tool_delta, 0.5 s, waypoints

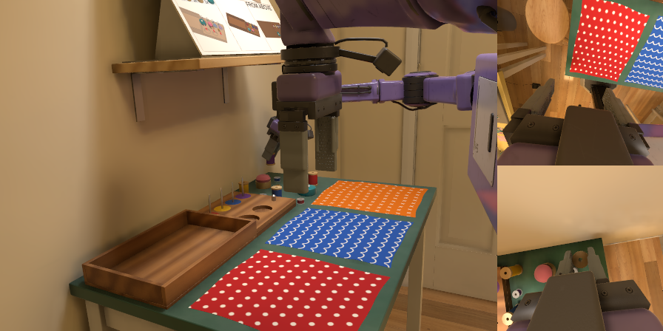R 52 295 1307, -43 87 25, 49 -1 87, 29. L 73 141 514, 0 100 0, 49 0 87, 94. Base. Camera 373, -1 24 97, 100 5 0

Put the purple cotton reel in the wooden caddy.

R483300447500500500496 L500500500 B500500500
